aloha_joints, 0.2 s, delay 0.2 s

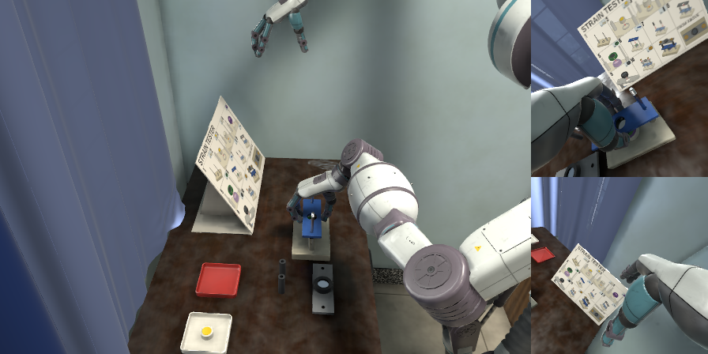R joints -4 146 -36 109 33 17 101, 529 -626 469, 0 0 -100, 100 0 0, 119, tips 21 -14 152, 30 130 154, 6 130 155. L joints 62 5 -92 98 15 -84 82, 505 -276 95, 2 -1 -100, -97 24 -2, 49, tips 21 -23 153, 33 -92 155, 9 -93 154. Torso joints 560. Base. Camera 786 710 976, -12 -80 -59, -99 16 -2
[1.077, 0.086, -1.599, 1.714, 0.262, -1.467, 1.425, 0.41, 0.021, -0.023, 0.153, 0.033, -0.092, 0.155, 0.009, -0.093, 0.154, -0.063, 2.549, -0.631, 1.896, 0.577, 0.294, 1.758, 1.00, 0.021, -0.014, 0.152, 0.030, 0.130, 0.154, 0.006, 0.130, 0.155, 0.560, 0.000, 0.000, 0.000]

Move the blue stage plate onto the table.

[1.129, 0.086, -1.560, 1.784, 0.320, -1.544, 1.413, 0.29, 0.022, -0.039, 0.151, 0.032, -0.083, 0.153, 0.009, -0.084, 0.152, -0.061, 2.549, -0.631, 1.896, 0.577, 0.294, 1.758, 1.00, 0.021, -0.014, 0.152, 0.030, 0.130, 0.154, 0.006, 0.130, 0.155, 0.559, 0.000, 0.000, 0.000]
